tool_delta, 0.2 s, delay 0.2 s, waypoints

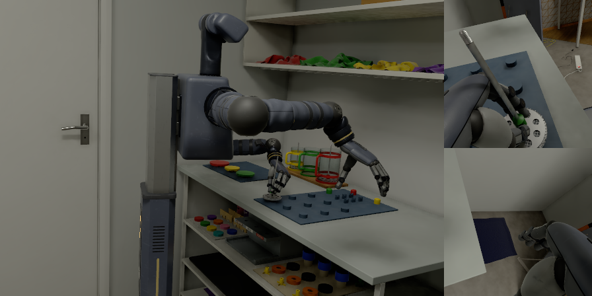R 400 324 1235, 0 100 0, 96 0 -29, 96, tips 15 -12 123, 21 106 124, 4 106 125, -13 107 122, -28 104 102. L 233 510 1841, -31 88 -36, -59 12 80, 8, tips 14 -35 124, 24 -57 125, 7 -60 125, -10 -43 56, -22 -42 51. Base. Camera 565, 1 19 98, 100 -5 0

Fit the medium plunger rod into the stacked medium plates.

R500500500 L502500494500501500492t499487496i499502500m499509495r500500500l501500500 B500500500
